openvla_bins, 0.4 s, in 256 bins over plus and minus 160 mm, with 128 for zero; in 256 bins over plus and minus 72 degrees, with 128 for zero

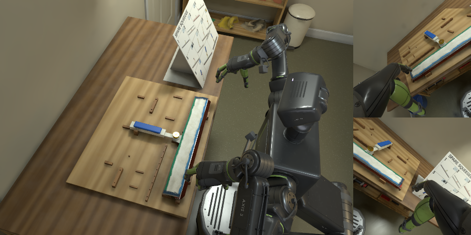R 229 -145 1146, -4 61 79, -96 -24 13, 96, tips 15 -12 123, 24 106 124, 6 106 125, -10 40 66, -21 39 59. L 96 200 868, -3 61 79, 96 24 -15, 96, tips 15 12 123, 24 -106 124, 6 -106 125, -10 -40 66, -21 -39 60. Base. Camera 945, 4 -61 -79

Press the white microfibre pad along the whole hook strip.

128 128 128 128 128 128 255 128 128 128 128 128 128 128 128 128 128 128 128 128 128 128 127 127 129 128 128 128 255 128 128 128 128 128 128 128 128 128 128 128 128 128 128 128 128 128 128
